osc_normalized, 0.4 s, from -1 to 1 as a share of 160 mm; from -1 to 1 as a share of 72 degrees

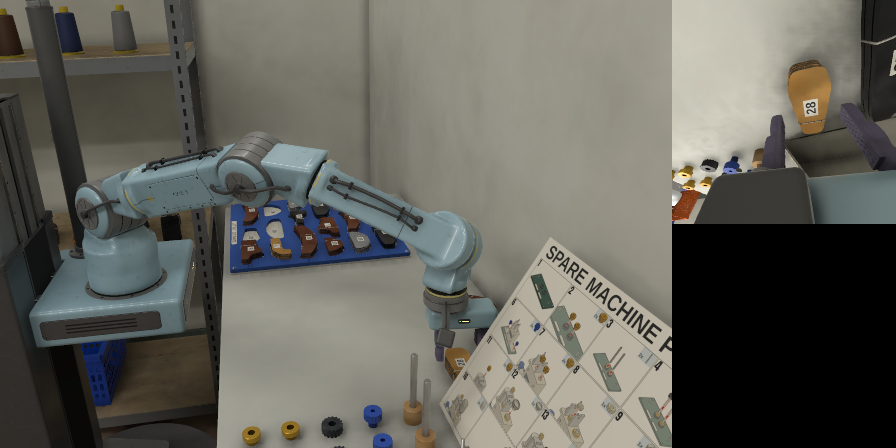R 626 -409 824, 0 0 -100, 99 -11 0, 56. Base. Camera 350 -1164 1367, 13 92 -37, 99 -15 -3

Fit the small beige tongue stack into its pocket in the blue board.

[-0.004, -0.006, -0.065, 0.006, -0.003, -0.007, -0.57, 0.000, 0.000, 0.000]
